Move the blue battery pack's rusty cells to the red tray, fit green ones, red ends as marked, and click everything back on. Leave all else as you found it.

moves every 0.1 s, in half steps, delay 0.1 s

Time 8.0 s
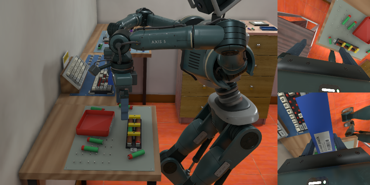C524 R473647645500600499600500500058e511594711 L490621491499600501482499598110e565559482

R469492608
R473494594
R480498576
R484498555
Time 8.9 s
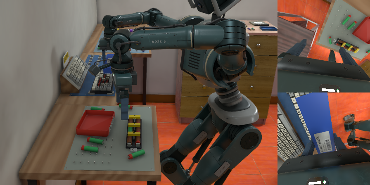C524 R466646670500600500600500500058e522596721 L490621491500600501482499598110e565559482

L501500497
L506500492
L511498482
L519498473498498501500e521500493
L527500464e529500491
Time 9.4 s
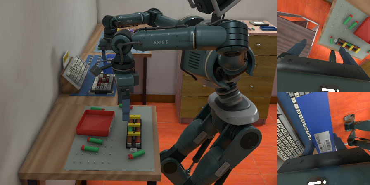C524 R466646670500600500600500500058e522596721 L492620487499600500482500598110e568560481

L531500459499498503500e536504489
L538504455e541510485
L544508453500498500500e545514484
L550512451e549518483
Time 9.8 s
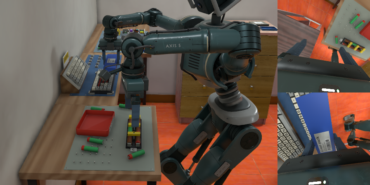C524 R466646670500600500600500500058e522596721 L500621478498600500480500598110e577562478

L552518452503500501500e553524481
L554526458504502501500e555532481
L554536464506504500500e552540479
L552544473508508500500e548546481
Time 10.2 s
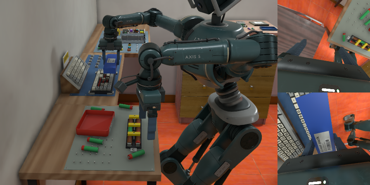C524 R466646670500600500600500500058e522596721 L512626468497600503482497598110e588569474

L549552483511512501500e545552482
L541558496513514500500e541560483
L530562509513518500500e528568483
L522568524513524500500e521570485
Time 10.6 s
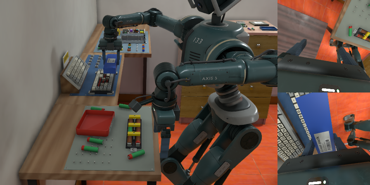C524 R466646670500600500600500500058e522596721 L521638467497599512492488599110e597582470

L509568537515528502500e508572487
L497566551516532503500e496574489
L488562562514538504500e484572490
L478554572511542507500e473572494
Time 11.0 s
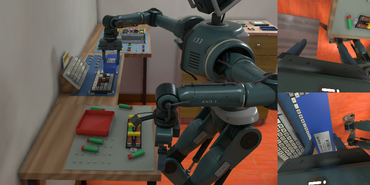C524 R466646670500600500600500500058e522596721 L521653477499597523516477596110e596597467

L471546580509546508500e463570495
L466538586507548508500e451558498
L462526587505550509500e442544501
L463520589503552510500e440538504
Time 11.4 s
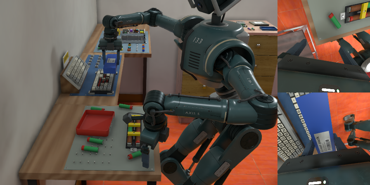C524 R466646670500600500600500500058e522596721 L514661495502596528550475583110e587610467

L464512587499554511500e433524506
L465506582495554512500e432516509
L468500577493552511500e430508511
L474496571493548511500e433502515
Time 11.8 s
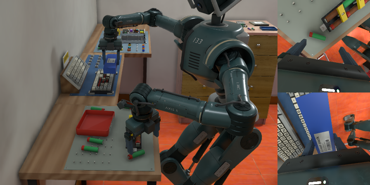C524 R466646670500600500600500500058e522596721 L507663513505597524580482557110e572614469

L477492562490546509500e436496516
L479490555488544510500e443486513
L483490547487540511500e448478514
L487490540486536509500e454482514
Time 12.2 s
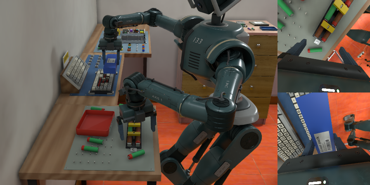C524 R466646670500600500600500500058e522596721 L502661525504599514595492529110e559611472

L489490533487532506500e457478516
L489492526489528505500e464476513
L491492519489524505500e474484510
L495494516491518505500e476488512
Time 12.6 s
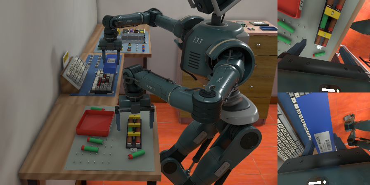C524 R466646670500600500600500500058e522596721 L500659531502600504600498508110e551607475

L495494512493514504500e483486507
L498496507494510502500
hold
L500500500
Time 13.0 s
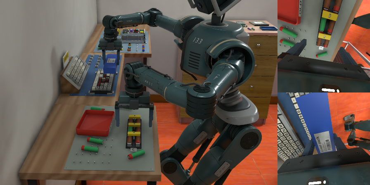C524 R466646670500600500600500500058e522596721 L500658533500600500600500500110e548605476

hold
hold
L499510509500500500460
L499522517500500500460
L500532519500500500460
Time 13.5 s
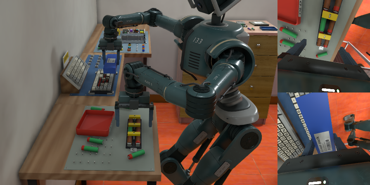C524 R466646670500600500600500500058e522596721 L499660534500600500600500500105e547606477

L499536517500500500460
L499534511500500500467
L499530503
L500522500
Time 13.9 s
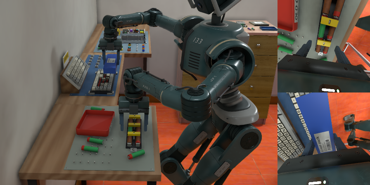C524 R466646670500600500600500500058e522596721 L499667537500600500600500500069e545610478

L500514500
hold
L500502500
hold
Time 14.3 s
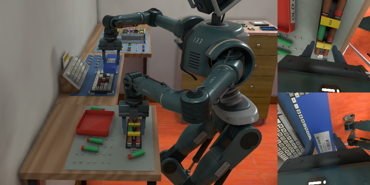C524 R466646670500600500600500500058e522596721 L499670537500600500600500500058e545611479

hold
L500500500500500500460
L500500500500500500460
L500500500500500500460
L500500500500500500460
L498500501500500500490
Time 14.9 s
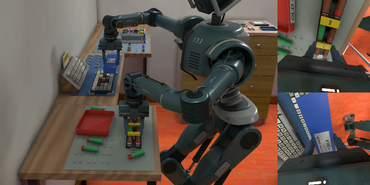C524 R466646670500600500600500500058e522596721 L499670537500600500600500500047e545611479

L498500501500500500490
L500494500501500502490
L500486500
L500472500
L502464499
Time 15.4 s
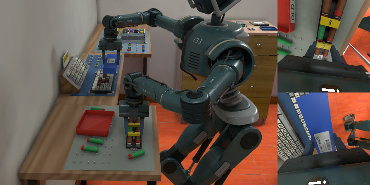C524 R466646670500600500600500500058e522596721 L499668537500600500600500500046e546610478

L501476510
L499492532
L499506544e469500520
L501516544
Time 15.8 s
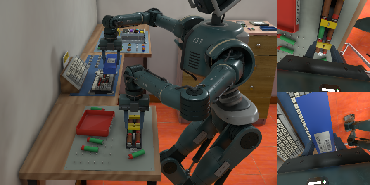C524 R466646670500600500600500500058e522596721 L499664541500600500600500500046e542609481

L501520531
L500524515
L499520503
L500514500
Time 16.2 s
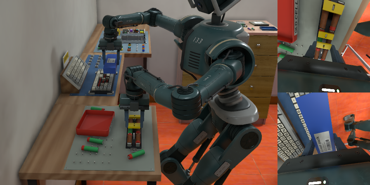C524 R466646670500600500600500500058e522596721 L499668547500600500600500500046e539610483

L500508500
L500504500
hold
hold
L500500500500500500510
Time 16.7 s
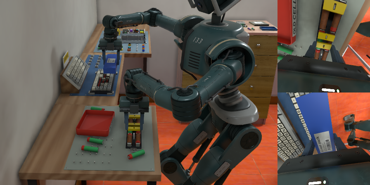C524 R466646670500600500600500500058e522596721 L499670547500600500600500500046e539611483

L500500500500500500508
hold
hold
L500492500
L500474500
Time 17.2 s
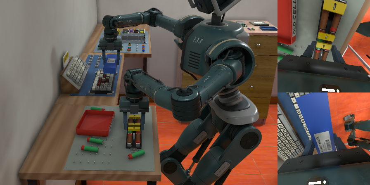C524 R466646670500600500600500500058e522596721 L499670547500600500600500500054e539611483

L500470500
hold
L500496500
hold
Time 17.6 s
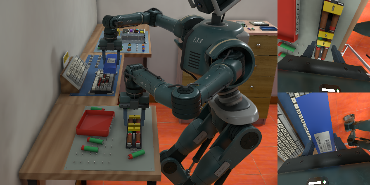C524 R466646670500600500600500500058e522596721 L499665547500600500600500500054e539609483

hold
L504498486500500500467
L509494468
L514490452
L516488443
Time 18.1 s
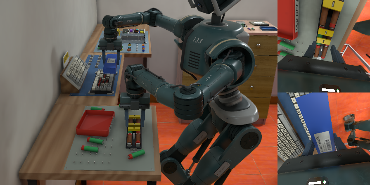C524 R466646670500600500600500500058e522596721 L501664542500600500600500500040e544609479

L515498447
L511510461
L506520479
L502524493
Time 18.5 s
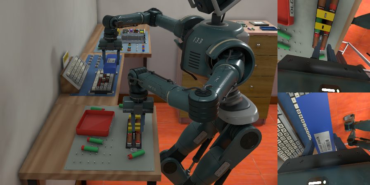C524 R466646670500600500600500500058e522596721 L503665532500600500600500500021e552608475

L499526498
L500526500
L500524500
L500522500
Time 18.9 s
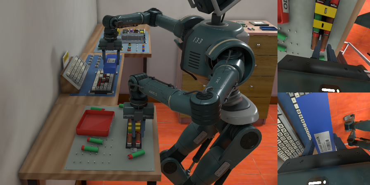C524 R466646670500600500600500500058e522596721 L503670532500600500600500500021e552611475

L500518500
L498512501
hold
hold
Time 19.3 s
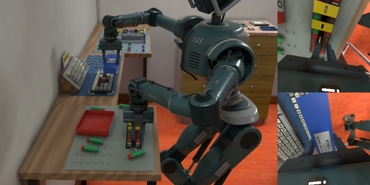C524 R466646670500600500600500500058e522596721 L503674532500600500600500500021e552612475

hold
L500500500500500500479
hold
hold
L500500500
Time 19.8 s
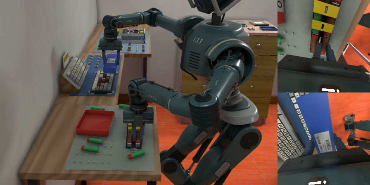C524 R466646670500600500600500500058e522596721 L503674532500600500600500500016e552612475

L500494500
L500482500
L500464500e497478499
L501448502
L485440511500502500500
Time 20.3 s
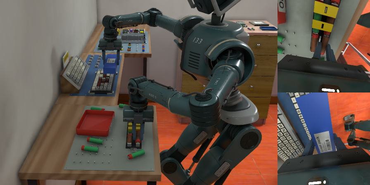C524 R466646670500600500600500500058e522596721 L503669532500600500600500500016e552608475

L458450526
L427474542499506498500
L406490555500508500500
L394498563500508500500
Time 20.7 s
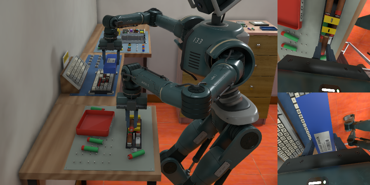C524 R466646670500600500600500500058e522596721 L492661539501600500600499497016e538607483

L391506566501508502500
L403516558501506502500
L424528545501506502500
L452536528e471510542
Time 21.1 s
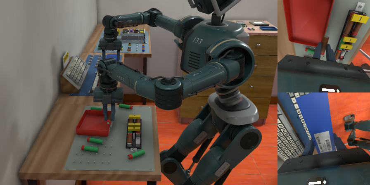C524 R466646670500600500600500500058e522596721 L471663551501600500600499492016e522609500

L478542511e491514518
L496540501e499516504
L502534499e501516502
L500526500e501512502
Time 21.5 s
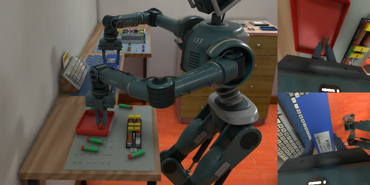C524 R466646670500600500600500500058e522596721 L467671554500600500600500491016e521612503

L499518498e499506503
L499510498
L500502500
hold
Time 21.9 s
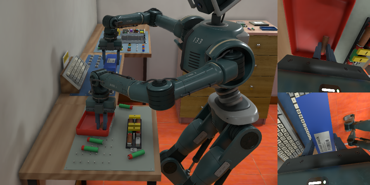C524 R466646670500600500600500500058e522596721 L466674554500600500600500491016e521612503

hold
L500500500500500500510
L500500500500500500506
hold
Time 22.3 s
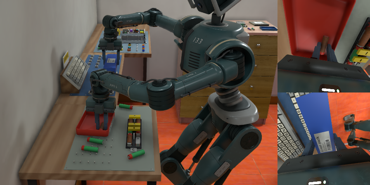C524 R466646670500600500600500500058e522596721 L467674554500600500600500491025e521612503

hold
L500494500
L500470500
L503448497500502500500
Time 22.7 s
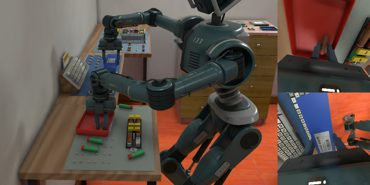C524 R466646670500600500600500500058e522596721 L467672554500600501600500491022e521611502

L520448477500516500500
L538464453500530500500
L552480433499538498500
L562492422499544498500
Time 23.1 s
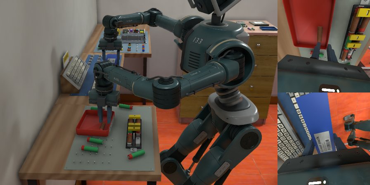C524 R466646670500600500600500500058e522596721 L474663545500600500596500473022e528608493

L568498416499548498500
L570502415499548498500
L568506416499546498500e585490438
L567508418501546497500
